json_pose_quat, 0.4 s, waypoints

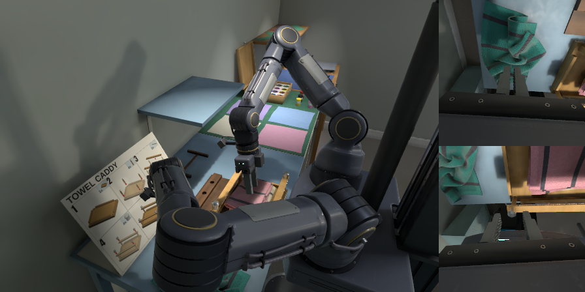R 298 16 220, -22 15 -96, -3 -99 -14, 37. L 416 239 167, -15 0 -99, -1 -100 0, 6. Base. Camera 125 654 794, 34 -77 -54, -91 -41 0
{"right": {"position": [0.298, 0.016, 0.220], "rotation": [0.073, -0.991, 0.007, 0.111], "gripper": 0.037}, "left": {"position": [0.416, 0.239, 0.167], "rotation": [0.000, -0.997, 0.004, 0.074], "gripper": 0.006}, "base": [0.000, 0.000, 0.000]}

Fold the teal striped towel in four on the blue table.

{"right": {"position": [0.271, 0.159, 0.155], "rotation": [0.001, -0.991, -0.001, 0.136]}, "left": {"position": [0.460, 0.195, 0.099], "rotation": [0.000, -0.994, 0.004, 0.114], "gripper": 0.000}}
